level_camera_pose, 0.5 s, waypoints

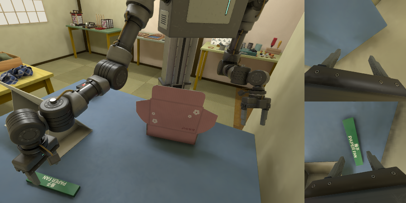R -331 499 301, -9 100 2, -25 0 -97, 67. L 504 452 546, 3 91 -42, 100 -1 5, 85. Base. Camera 586, 3 55 83, 100 -6 0
R417625325491600502475500403067 L626613387503591458600499505085 B500500500

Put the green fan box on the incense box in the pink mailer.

R418635325491600502475500403067
